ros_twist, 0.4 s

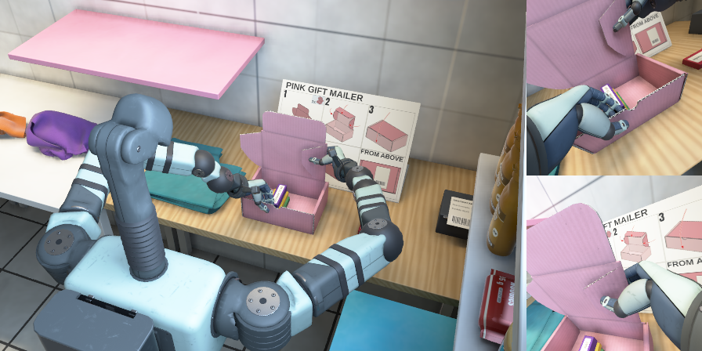R 709 -116 965, 12 92 -37, 99 -13 0, 8, tips 12 24 103, 18 45 104, 3 46 103, -10 47 101. L 567 -27 868, -1 -47 -88, -100 0 1, 13, tips 13 -25 104, 19 -51 105, 3 -49 104, -10 -48 102. Base. Camera -438 -436 1920, 70 29 -65, 36 -93 -3

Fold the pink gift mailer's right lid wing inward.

right_twist: {linear: {x: 0.000, y: 0.000, z: 0.000}, angular: {x: 0.00, y: 0.00, z: 0.00}}
right_gripper: {position: 0.033}
right_thumb: {thumb_x: 0.002, thumb_y: -0.038, thumb_z: 0.004}
right_index: {index_x: 0.000, index_y: 0.049, index_z: 0.000}
right_middle: {middle_x: 0.000, middle_y: 0.036, middle_z: 0.004}
right_ring: {ring_x: 0.000, ring_y: 0.027, ring_z: 0.001}
left_twist: {linear: {x: 0.000, y: 0.000, z: 0.000}, angular: {x: 0.00, y: 0.00, z: 0.00}}
left_gripper: {position: 0.022}
left_thumb: {thumb_x: 0.000, thumb_y: -0.004, thumb_z: 0.000}
left_index: {index_x: 0.000, index_y: 0.000, index_z: 0.000}
left_middle: {middle_x: 0.000, middle_y: -0.005, middle_z: 0.002}
left_ring: {ring_x: 0.000, ring_y: -0.012, ring_z: 0.001}
cmd_vel: {linear: {x: 0.000, y: 0.000}, angular: {z: 0.000}}
